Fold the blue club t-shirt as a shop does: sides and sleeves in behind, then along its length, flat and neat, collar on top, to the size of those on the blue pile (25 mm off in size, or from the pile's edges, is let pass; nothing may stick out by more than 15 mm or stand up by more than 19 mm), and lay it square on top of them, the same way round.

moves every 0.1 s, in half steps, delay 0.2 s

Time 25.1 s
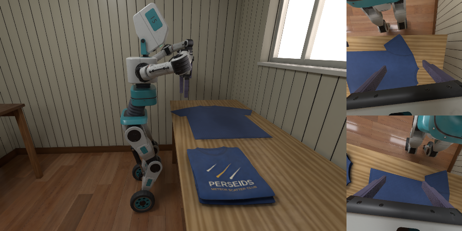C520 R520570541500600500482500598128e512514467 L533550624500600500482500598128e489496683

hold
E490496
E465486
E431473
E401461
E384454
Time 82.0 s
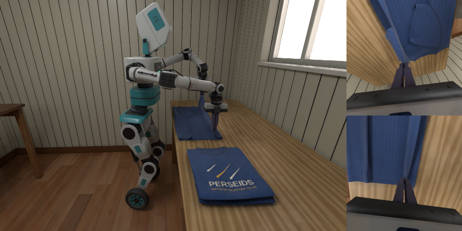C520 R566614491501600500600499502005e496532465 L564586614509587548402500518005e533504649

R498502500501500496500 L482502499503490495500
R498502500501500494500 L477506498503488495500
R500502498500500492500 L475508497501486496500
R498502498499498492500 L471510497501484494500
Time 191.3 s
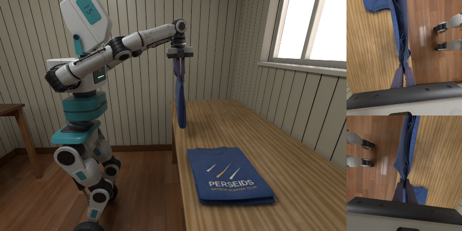C520 R513538483507600507600493506008e442496454 L510538546507600495400507494007e436495567

hold
hold
hold
hold
hold
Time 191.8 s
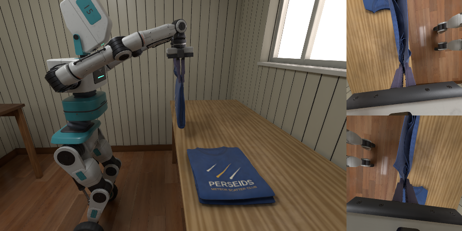C520 R513538483507600507600493506008e442496454 L510538546507600495400507494007e436495567

hold
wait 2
B501500499
B502500493
B503500485
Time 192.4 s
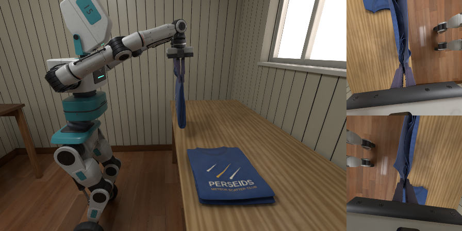C520 R513538483507600507600493506008e442496454 L510538546507600495400507494007e436495567

B505500475
R498500496 L498500498 B506500466
B508500458
R498500496 L500500498 B510499451
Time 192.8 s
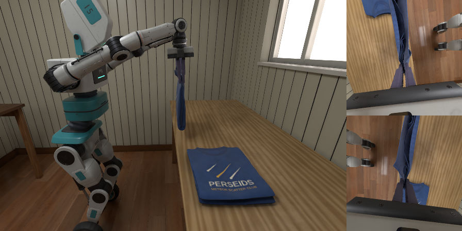C520 R513538475507600506600493500008e441496450 L513538538507600494400507500007e440495564

L500500498500502500500 B511499444
R500500496 B512499438
L498498498 B513499432
B514499427
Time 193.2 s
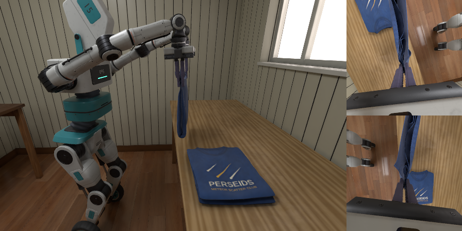C520 R511538450508600505599493484008e436496437 L521538512506600493402507516007e452495550

B515499424
B515499422
B515499420
R497498499 B516499420
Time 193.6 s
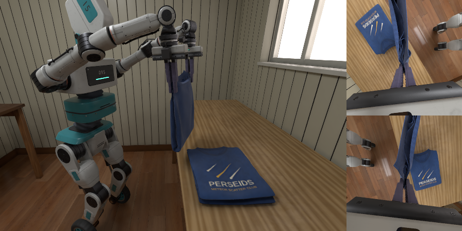C520 R501538416509600504593493463008e425496421 L525538474504600492408507538007e465495528

B516499421
R499500498498502501500 L502500499 B515499422
R498500501 B514499424
B514499428
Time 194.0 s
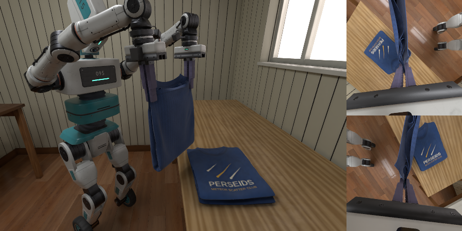C520 R482538383510600501581493441008e410496406 L519538434502600491420507559007e475495500

B513499434
B512499439
B510500445
B509500453
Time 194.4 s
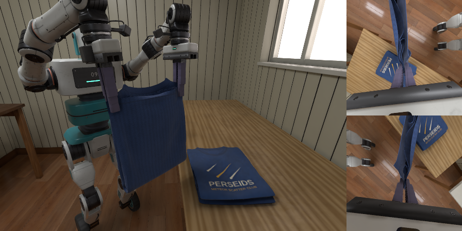C520 R458538359509600499566493425008e393495397 L506538401500600491434507575007e477496474

R500498503 L500498503 B508500461
R503500502 B506500469
B504500477
L502498504 B503500486
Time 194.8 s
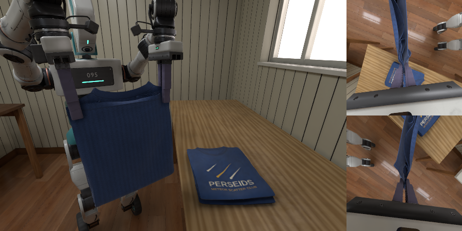C520 R443538348509600498556493417008e381495393 L495538383499600491444507583007e475495457

R502498501500500500500
B506500500
L502500501 B516500501
B527500500
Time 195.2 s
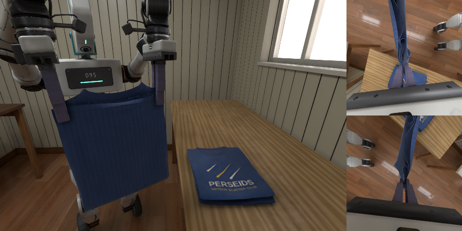C520 R437538344509600497552493415008e378496392 L491538377499600491448507585007e475495452

B537500500
B545500500
R500500500 B552500500
B558500500
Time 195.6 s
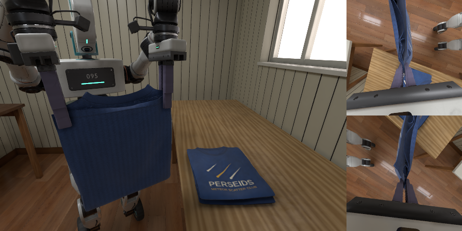C520 R444538333509600497552493415008e384496383 L498538366499600491448507585007e481495443

B563500500
B566500501
B566500501
B565500501
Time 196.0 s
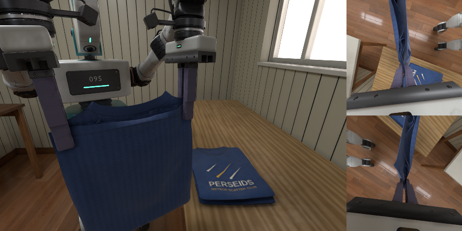C520 R458538310509600497552493415008e397496362 L512538343499600491448507585007e494495421

B563500500
B559500500
B553500500
B546500501
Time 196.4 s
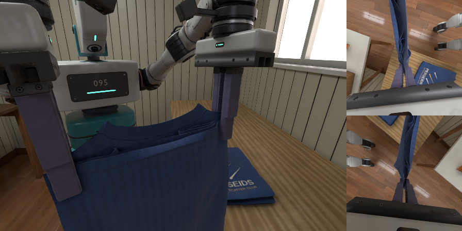C520 R473538286509600497552493415008e412496337 L527538319499600491448507585007e509495397

B538500501
B529500500
B519500500
B508500500
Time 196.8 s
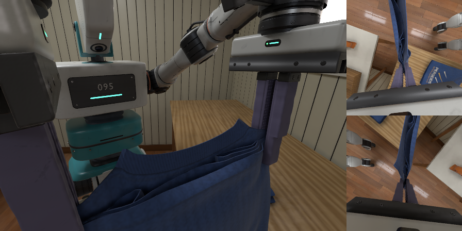C520 R483538271509600498553493415008e423496319 L537538304499600491448507585007e520495379

B502500503
B501500511
B504500521
R503502499 L504502500 B507500530
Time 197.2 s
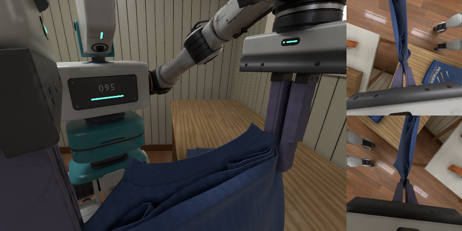C520 R486538267509600497553493416008e426496315 L540538301499600491447507585007e523495375

B508500538
R502500501 B509500546
L500498503500500500500 B511500553
R502500501 B512501560
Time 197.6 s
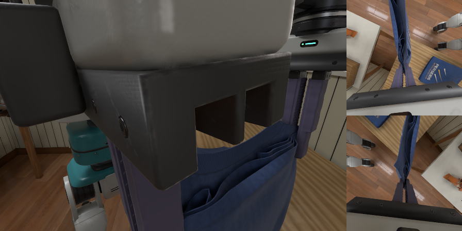C520 R503538271509600498561493421008e436496313 L553538310500600491439507579007e527495382

R503500500 B513501566
R503498503500498500500 B514501571
L500498503 B515501574
R500500500 B515501577
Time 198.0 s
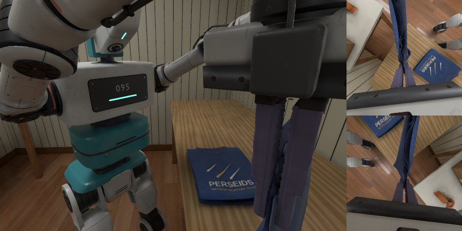C520 R528538281509600500573493432008e458496312 L571538328501600491427507568007e535495396

L501500502500498500500 B516501580
B516501581
B516501580
B515501578
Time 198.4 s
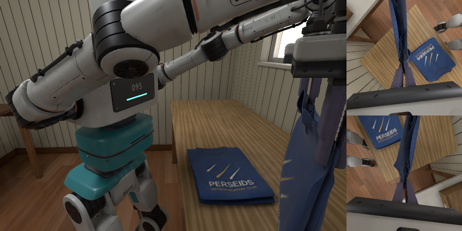C520 R565538306509600503589493455008e486496316 L594538363504600492411507545007e541495416

B515501576
B514501573
B513501568
B512501562
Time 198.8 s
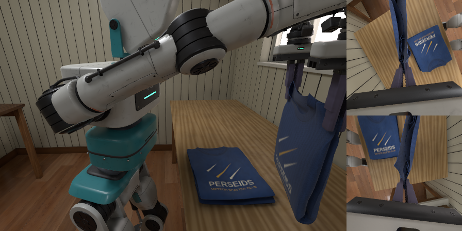C520 R590538336508600504597493477008e512496327 L605538398506600492403507523007e541495437

L498498498 B511501556
B510500550
R500498498 B509500542
B507500533
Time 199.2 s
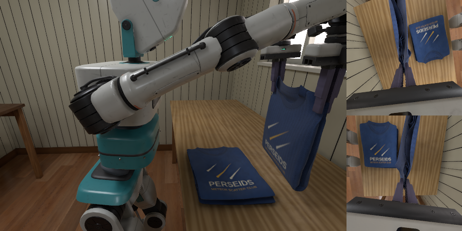C520 R605538363507600506600493495008e530496341 L609538426507600494400507505007e538495454

L498500498 B505500525
R500500498 B503500516
R498500496 L500498496 B501500507
hold
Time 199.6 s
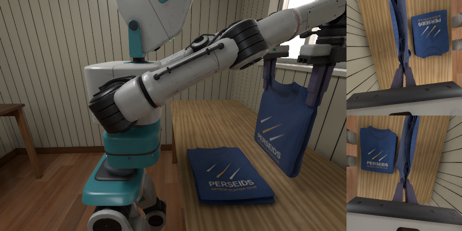C520 R611538378506600506600493505008e540496349 L608538441507600494400507495007e535495463

hold
hold
R500500502500500500500
hold
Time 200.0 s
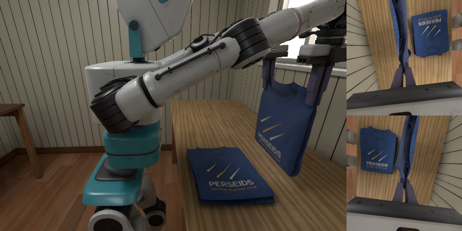C520 R611538378507600507600493505008e540496349 L608537441507600495400507495007e534495463

hold
hold
hold
hold
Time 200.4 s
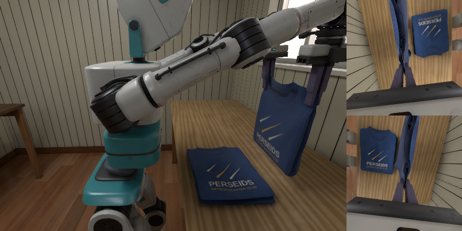C520 R611538378507600507600493505008e540496349 L608538441507600495400507495007e534495463

R500500500
hold
hold
hold
hold
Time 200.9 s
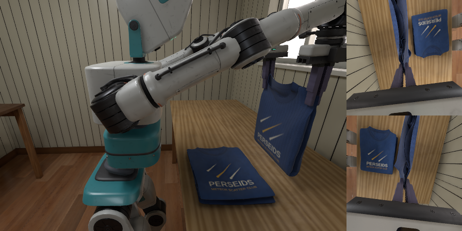C520 R611538378507600507600493505008e540496349 L608538441507600495400507495007e534495463

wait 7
Le504510504
hold
Le506512504
hold
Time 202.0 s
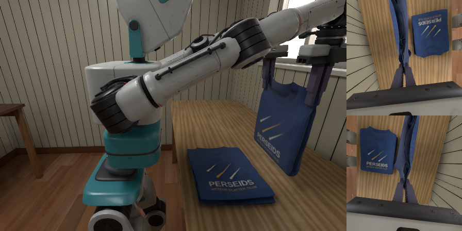C520 R611538378507600507600493505008e540496349 L608538441507600495400507495007e535496463

L498500500e506512506
R498500498500494500500 L488500498500494500500e501506530
R496500496500490500500 L476500495500490500500e496502550
R494498494500488502500 L466500493500486502500e492498552
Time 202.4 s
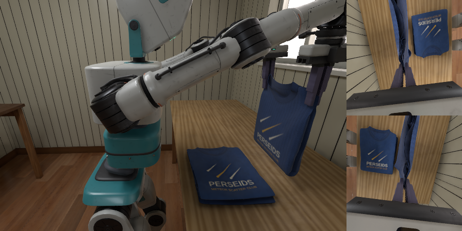C520 R611538378507600507600493505008e540496349 L608538441507600495400507495007e536498464

R492498494500484502500 L460500489498484502500
R492500494498482502500 L458500487498484502500
R494498492498482502500 L454500485498482502500
R494498492500480502500 L451500482498480504500
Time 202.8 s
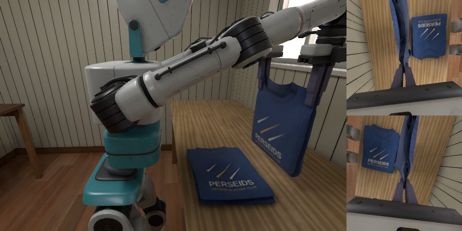C520 R610538377505600507599494514008e540495347 L601538439508600495401507485007e534498476

R490500492500478502500 L449500480498480504500
R490500490498478502500 L445500476500478504500
R492498490498478502500 L443500474498476504500
R492498492498476504500 L441500470498474504500
